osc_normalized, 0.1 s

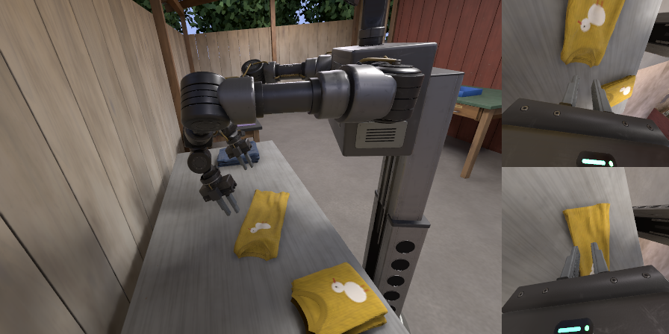R 485 -156 192, -37 0 -93, -93 -1 37, 22. L 480 178 192, -38 0 -93, -93 -1 38, 25. Base. Camera 262 799 680, 19 -87 -45, -98 -17 -9

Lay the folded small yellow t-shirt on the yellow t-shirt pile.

[0.000, 0.000, 0.000, 0.000, 0.000, 0.000, 0.59, -0.003, 0.005, 0.001, 0.000, 0.000, 0.000, 0.55, -0.102, -0.002, 0.075]
